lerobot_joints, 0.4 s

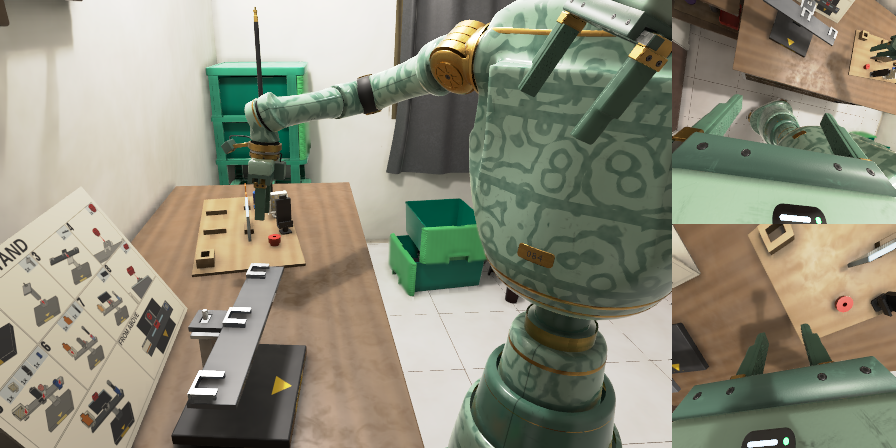R joints -29 68 29 107 100 -98 -103, 334 -535 925, 12 0 -99, -66 -75 -8, 47. L joints 107 42 -63 131 -107 106 29, 336 84 1230, 21 -38 -90, -55 -81 22, 110. Torso joints 367. Base. Camera 801 314 1302, -57 -72 -39, -78 62 0
{"right_j1.pos": -28.6, "right_j2.pos": 68.3, "right_j3.pos": 29.2, "right_j4.pos": 107.1, "right_j5.pos": 100.2, "right_j6.pos": -98.1, "right_j7.pos": -102.8, "right_grip.pos": 42, "left_j1.pos": 107.1, "left_j2.pos": 42.2, "left_j3.pos": -63.0, "left_j4.pos": 131.1, "left_j5.pos": -107.5, "left_j6.pos": 106.0, "left_j7.pos": 28.8, "left_grip.pos": 100, "t1.pos": 366.6, "forward.pos": 0.0, "left.pos": 0.0, "turn_left.pos": 0.0}

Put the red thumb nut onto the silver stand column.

{"right_j1.pos": -32.7, "right_j2.pos": 62.8, "right_j3.pos": 32.8, "right_j4.pos": 94.2, "right_j5.pos": 98.9, "right_j6.pos": -101.2, "right_j7.pos": -117.5, "right_grip.pos": 42, "left_j1.pos": 107.2, "left_j2.pos": 42.2, "left_j3.pos": -63.0, "left_j4.pos": 131.1, "left_j5.pos": -107.5, "left_j6.pos": 106.1, "left_j7.pos": 28.8, "left_grip.pos": 100, "t1.pos": 366.6, "forward.pos": 0.0, "left.pos": 0.1, "turn_left.pos": 0.0}
